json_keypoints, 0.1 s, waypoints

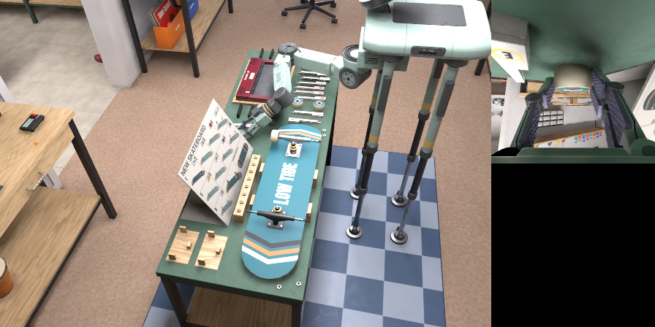R 688 314 30, 71 40 -58, -49 87 0, 52. Base. Camera 243 1694 1346, 21 -66 -72, -97 -23 -7
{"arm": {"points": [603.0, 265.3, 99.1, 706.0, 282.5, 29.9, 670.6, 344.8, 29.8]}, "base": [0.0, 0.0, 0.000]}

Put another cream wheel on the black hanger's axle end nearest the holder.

{"arm": {"points": [600.3, 265.7, 127.0, 697.9, 293.1, 58.2, 673.3, 336.3, 58.4]}, "base": [0.0, -0.7, 0.000]}
